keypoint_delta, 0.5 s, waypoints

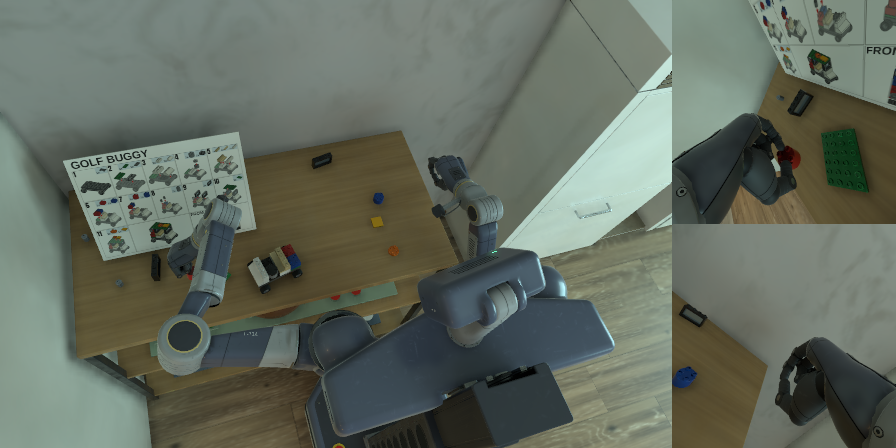R 370 1117 771, -14 87 48, -32 -50 80, 0, tips 17 40 106, 20 51 108, 7 44 67, -10 42 60, -22 40 55. L -265 1169 469, 8 94 -33, 99 -10 -3, 7, tips 17 -31 107, 18 -62 108, 7 -44 66, -10 -42 59, -21 -41 53. Base. Camera 1268, 8 88 47, 100 -9 0

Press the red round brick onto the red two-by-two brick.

R500500500t501502500i500498499m500500500r500500500l501500500 L617475531485507519504508536t500496498i500503498m500500500r499500500l501500501 B500500500
